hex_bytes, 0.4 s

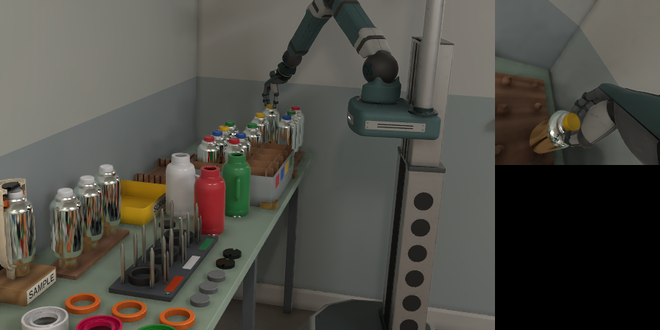R 115 490 2663, -1 100 2, -50 -2 87, 39, tips 15 19 125, 24 72 126, 6 74 125. Base. Camera 689, 1 27 96, 100 -4 0

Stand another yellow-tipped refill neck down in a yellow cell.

80680580780E8047FEC288068488008007988017FF7B4800800800800
